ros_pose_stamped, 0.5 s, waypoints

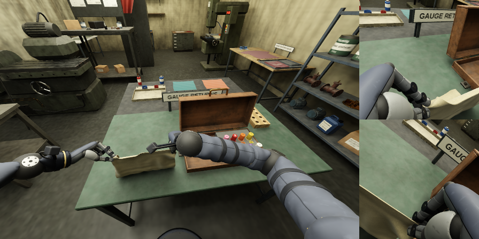R 443 32 221, 4 10 -99, 97 23 6, 0, tips 17 38 126, 22 51 126, 4 50 126, -13 47 122, -27 49 110. L 408 295 217, 1 -71 -71, -100 0 0, 0, tips 15 -37 126, 24 -50 125, 7 -51 125, -10 -43 56, -22 -42 51. Base. Head 0 42. Camera 133 0 681, 74 0 -67, 0 -100 0
right_pose: {position: {x: 0.4434, y: 0.0319, z: 0.2212}, orientation: {x: -0.620, y: -0.783, z: -0.051, w: 0.015}}
right_gripper: {position: 0.0000}
right_thumb: {thumb_x: 0.0173, thumb_y: 0.0383, thumb_z: 0.1259}
right_index: {index_x: 0.0218, index_y: 0.0505, index_z: 0.1257}
right_middle: {middle_x: 0.0039, middle_y: 0.0505, middle_z: 0.1257}
right_ring: {ring_x: -0.0126, ring_y: 0.0474, ring_z: 0.1219}
right_little: {little_x: -0.0271, little_y: 0.0488, little_z: 0.1095}
left_pose: {position: {x: 0.4078, y: 0.2947, z: 0.2173}, orientation: {x: 0.654, y: -0.653, z: 0.272, w: 0.268}}
left_gripper: {position: 0.0000}
left_thumb: {thumb_x: 0.0148, thumb_y: -0.0367, thumb_z: 0.1256}
left_index: {index_x: 0.0238, index_y: -0.0496, index_z: 0.1254}
left_middle: {middle_x: 0.0069, middle_y: -0.0505, middle_z: 0.1253}
left_ring: {ring_x: -0.0099, ring_y: -0.0433, ring_z: 0.0560}
left_little: {little_x: -0.0219, little_y: -0.0419, little_z: 0.0510}
base: {forward: 0.0000, left: 0.0000, turn_left: 0.000}
head: {pan: 0.003, tilt: 0.733}

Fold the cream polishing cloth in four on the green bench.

right_pose: {position: {x: 0.3841, y: 0.0215, z: 0.1647}, orientation: {x: -0.623, y: -0.781, z: -0.031, w: 0.031}}
right_thumb: {thumb_x: 0.0157, thumb_y: 0.0550, thumb_z: 0.1203}
right_index: {index_x: 0.0198, index_y: 0.0418, index_z: 0.1220}
right_middle: {middle_x: 0.0044, middle_y: 0.0456, middle_z: 0.1234}
right_ring: {ring_x: -0.0126, ring_y: 0.0473, ring_z: 0.1219}
left_pose: {position: {x: 0.3474, y: 0.2889, z: 0.1612}, orientation: {x: 0.657, y: -0.650, z: 0.257, w: 0.283}}
left_thumb: {thumb_x: 0.0163, thumb_y: -0.0534, thumb_z: 0.1194}
left_index: {index_x: 0.0212, index_y: -0.0414, index_z: 0.1228}
left_middle: {middle_x: 0.0060, middle_y: -0.0450, middle_z: 0.1224}
left_ring: {ring_x: -0.0102, ring_y: -0.0428, ring_z: 0.0556}
left_little: {little_x: -0.0213, little_y: -0.0411, little_z: 0.0512}
head: {pan: 0.005, tilt: 0.733}
